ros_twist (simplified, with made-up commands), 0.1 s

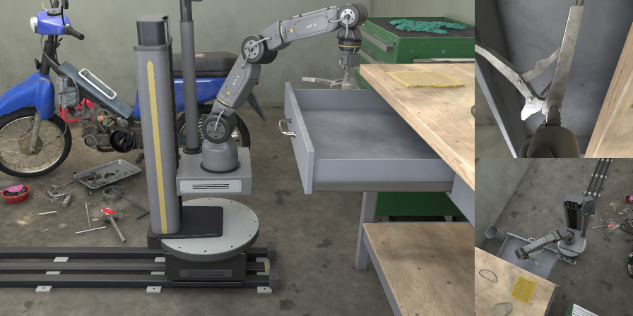R 469 -240 918, 0 -1 -100, 98 21 -1, 0. Base. Camera 106 -1626 1282, 1 91 -41, 100 -2 -1

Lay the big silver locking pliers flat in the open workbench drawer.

twist: {linear: {x: 0.000, y: 0.000, z: 0.000}, angular: {x: 0.00, y: 0.00, z: 0.00}}
gripper: {position: 0.000}
cmd_vel: {linear: {x: 0.051, y: 0.002}, angular: {z: -0.09}}
